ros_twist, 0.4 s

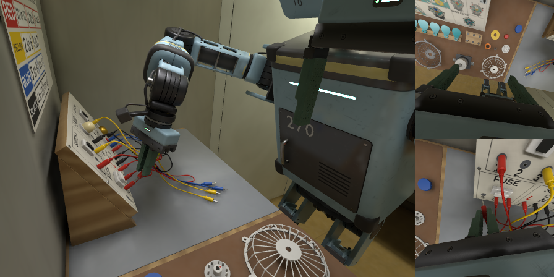R 516 -152 143, 29 -5 -96, 39 -91 16, 11. L 398 220 370, 0 0 -100, 0 -100 0, 110. Base. Camera 621 319 441, -47 -79 -41, -87 48 7

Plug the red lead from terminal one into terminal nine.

right_twist: {linear: {x: 0.013, y: 0.005, z: -0.087}, angular: {x: -0.03, y: -0.02, z: -0.63}}
right_gripper: {position: 0.000}
left_twist: {linear: {x: 0.000, y: 0.000, z: 0.000}, angular: {x: 0.00, y: 0.00, z: 0.00}}
left_gripper: {position: 0.110}
cmd_vel: {linear: {x: 0.000, y: 0.000}, angular: {z: 0.000}}
